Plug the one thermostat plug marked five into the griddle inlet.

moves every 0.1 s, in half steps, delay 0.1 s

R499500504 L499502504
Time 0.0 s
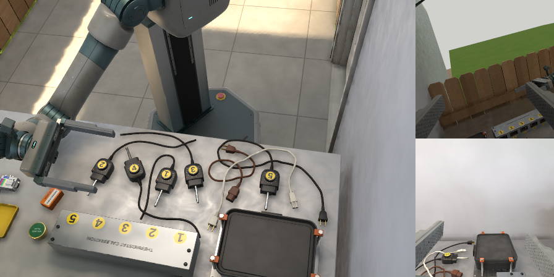C555 R428707379597508479478516404128e363763454 L522637477454507411412510546128e621682546

R512506501502504502500
R530514494505508505494
R556526488510516508500
R578536480513524513495
R595544476517530516500
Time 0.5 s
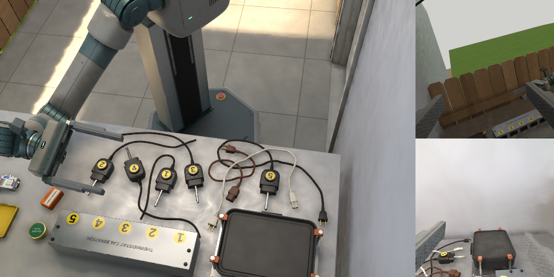C555 R434710378596512473471519406117e363763455 L522637476454507411412510546128e620682546

R602548475519534516496 L501500504
R605550478521536517500
R605552480520536519496e496468462
R604550484520536519500
R601550487520534519495
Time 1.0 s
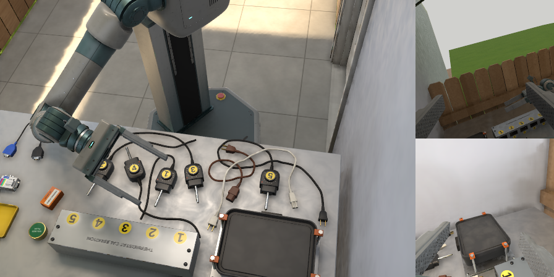C555 R459722371582532452443527422109e361758450 L522637477454507411412510546128e620682546

R597550495520534519500
R596550501518536518496e548454402
R589550505519536516500e567462400
R584546508519534516500e585476400
R577546513519532516495e609486405
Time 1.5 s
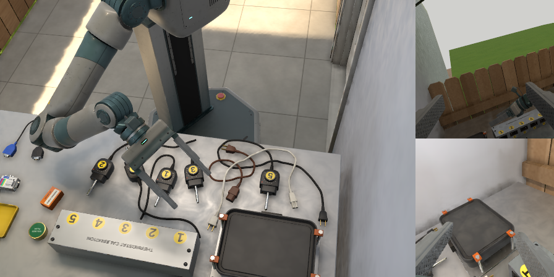C555 R480733371562550439422529444100e372750431 L522637477454507411412510546128e620682546

R576544519519532516500e636502413
R576546525518532518496
R581546534520532519500e669512431
R581548540520532519496e666494436
R578548546520534519500e656478442
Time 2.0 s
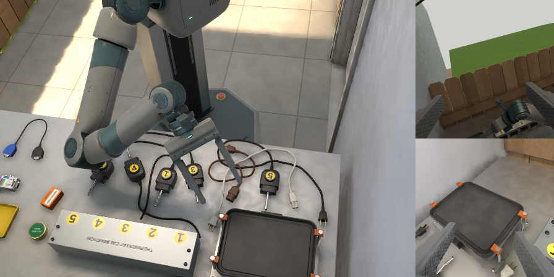C555 R495742375541564435409525467087e397752418 L522637476454507411412510546128e620682546

R573544549518532518495e639456447
R563538549517528516500e603418441
R552534544515524514500e573388436
R544534542516524512496e564376440
R547538547518524512500e579372450
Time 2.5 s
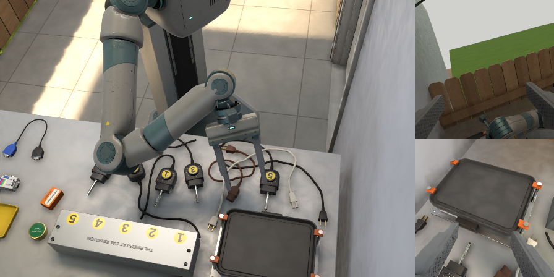C555 R510751384518576437402516491078e424740405 L522637477454507411412510546128e620681546

R553540555519528514496e602380463
R558542562521530517500e618392477
R558542564521530517500e624418495
R549536556517526514500e602442502
R537528545512520509500e576464507
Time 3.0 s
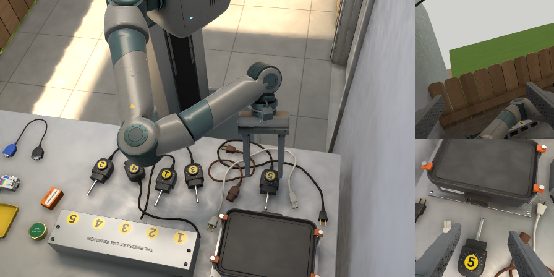C555 R522760396496584446401504514074e446716398 L522637477454507411412510546128e620681546

R520516529507512504500
R509508514504506501497
R501502504502500500497
hold
hold
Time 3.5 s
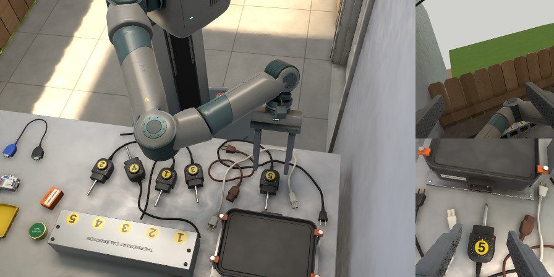C555 R526762401489586451402500521071e456712399 L522637477454507411412510546128e620681546

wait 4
R497502503
hold
hold
R498502502
hold
hold
R500518502e498490498
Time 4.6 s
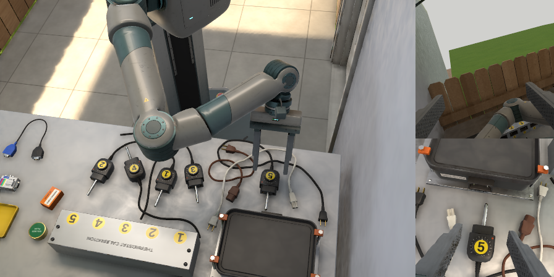C555 R526763401489586451402500521071e456712399 L522637477454507411412510546128e620681546

R499536504e502484498
R499560504e504482499
R499572506e508482500
R499578506e510484500
R499572506e508500502
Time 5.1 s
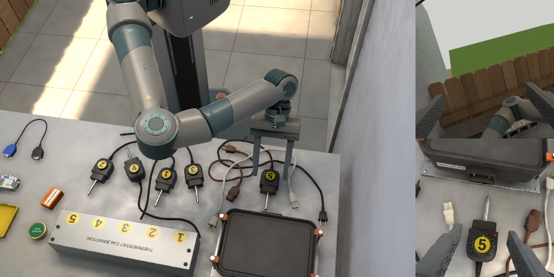C555 R526773401489586450402500521071e456710399 L522637477454507411412510546128e620681546

R499558504e505512503
R497542503e500514502
R498524502e500512502
Re498502500
hold
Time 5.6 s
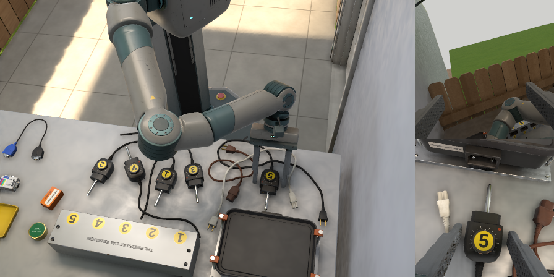C555 R526783402489586451402500521071e457711399 L522637477454507411412510546128e620681546

hold
hold
R500500502500500500460
R500500502500500500460
R500500502500500500460
R498502502500500500490
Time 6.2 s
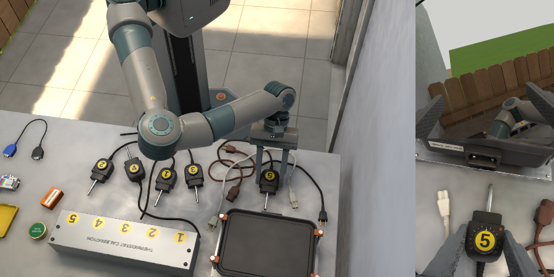C555 R526783402489586451402500521054e457711399 L522637477454507411412510546128e620681546

R498502502500500500490
R498502502500500500490
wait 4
R500488500
R502476498e507472497
R513464487e513452497
R521464478500502498500e513448497
R521472472
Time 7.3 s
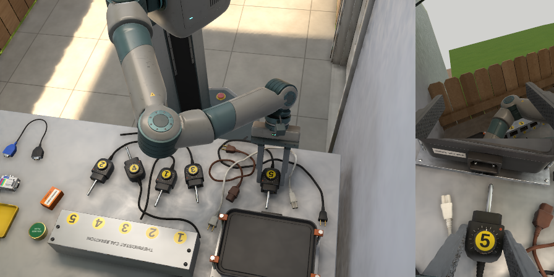C555 R527779401489586451402500521054e458708399 L522637477454507411412510546128e620681546

R516482475
R506492483
hold
hold
hold
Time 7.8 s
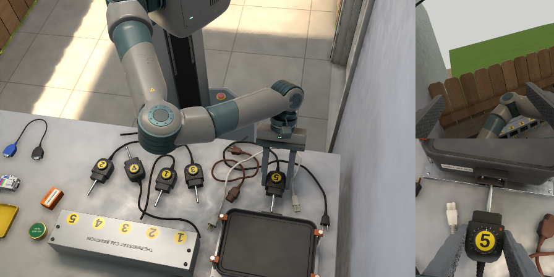C555 R529776396489587451402500522054e459703399 L522637477454507411412510546128e620681546

R500500502
R500500500
R498500491
R496498481
R494498472
R493498468502500500500
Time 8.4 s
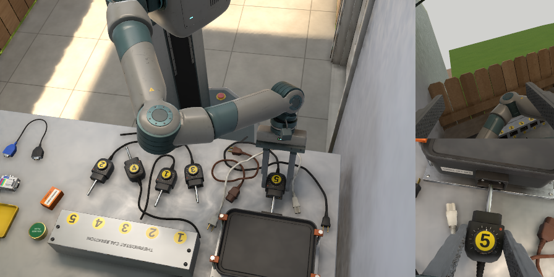C555 R529776394489587451402500522054e458703398 L522637477454507411412510546128e620681546

R493500466
R491500465
R491500465
R491500467
R491500465498500500500
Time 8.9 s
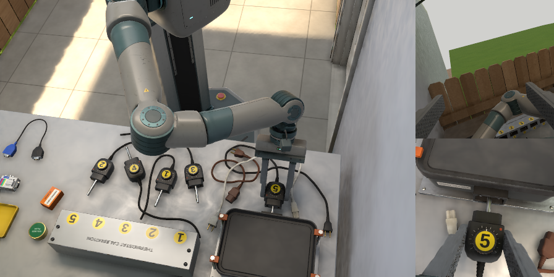C555 R528776387489587452402500522055e455703398 L522637477454507411412510546128e620681546

R490500463
R490500461
R492500463
R491500467
R491500465
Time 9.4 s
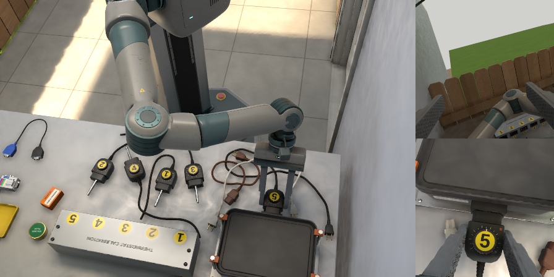C555 R526776380489587453402500522054e452702397 L522637477454507411412510546128e620682546

R491500465
R490500461
hold
hold
R493500474
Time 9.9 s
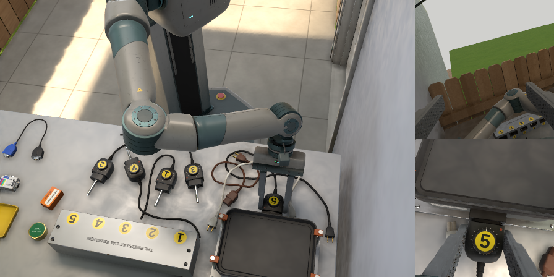C555 R526776378489588453402499522055e450702397 L522637478454507411412510546128e620682546

R494500480 L496502499
R497500493
R499500504 L496502499
R501500506
hold
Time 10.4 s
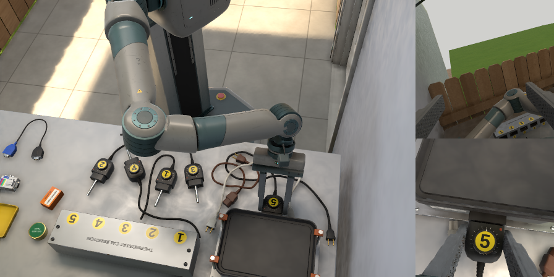C555 R526776377489587452402500522054e450702397 L522637477454507411412510546128e620682546

hold
R499498504
R501498506
R501500506498500500518
R501500504
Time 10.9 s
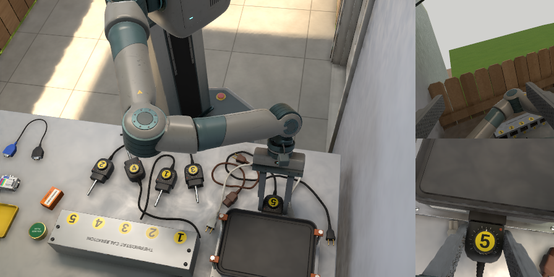C555 R526776377489587452402500522054e450702396 L522637477454507411412510546128e620681546

R499496504
R500484508
R502468519e512474501
R506446536
R510428549
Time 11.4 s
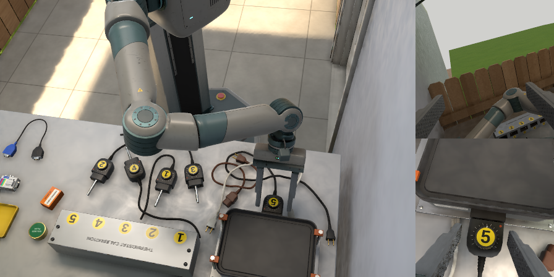C555 R526771380489587451402500522072e451699397 L522637477454507411412510546128e620681546

R512418558
R510418557e525444506
R508432547e527432508
R505448534
R502472521
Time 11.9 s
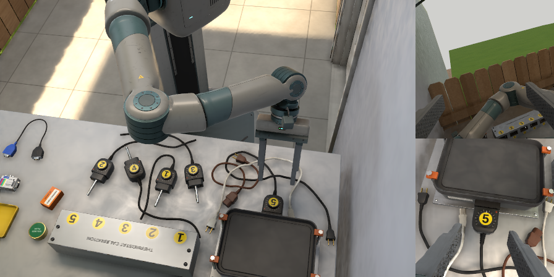C555 R529755391490587451402500521072e456687398 L522637477454507411412510546128e620682546

hold
hold
hold
hold
R500500502
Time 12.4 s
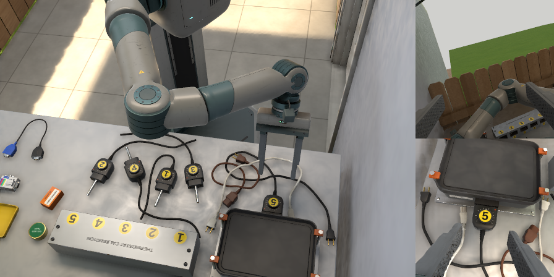C555 R529754392489587451402500522072e456686398 L522637477454507411412510546128e620681546

hold
hold
hold
hold
hold
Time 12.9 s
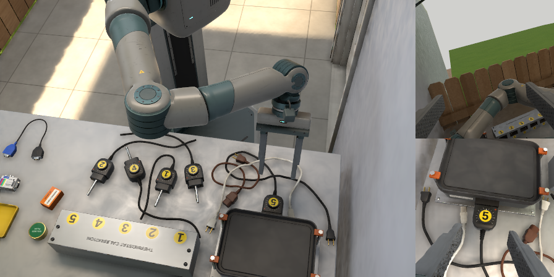C555 R529754392489587451402500522072e456686398 L522637477454507411412510546128e620681546

done
